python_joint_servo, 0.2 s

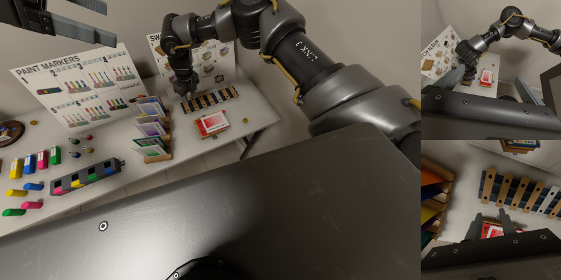R joints 95 1 -115 69 -70 15 -54, 583 -67 901, -3 -1 -100, 54 -84 0, 36. L joints 110 46 -74 119 -47 24 107, 462 75 1289, 11 -83 -54, -99 -13 0, 110. Torso joints 755. Base. Head -18 65. Camera 108 -19 1429, 41 -13 -90, -30 -95 0
right.servo_j([1.661, 0.019, -2.009, 1.202, -1.214, 0.257, -0.943])
right.gripper.move(0.036)
left.servo_j([1.913, 0.811, -1.284, 2.075, -0.828, 0.425, 1.861])
left.gripper.move(0.110)
torso.move(0.755)
base.move(0.000, 0.000, 0.000)
head.move(-0.310, 1.129)

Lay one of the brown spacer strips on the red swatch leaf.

right.servo_j([1.595, -0.051, -2.003, 0.995, -1.223, 0.264, -0.792])
left.servo_j([1.913, 0.810, -1.283, 2.075, -0.828, 0.424, 1.862])
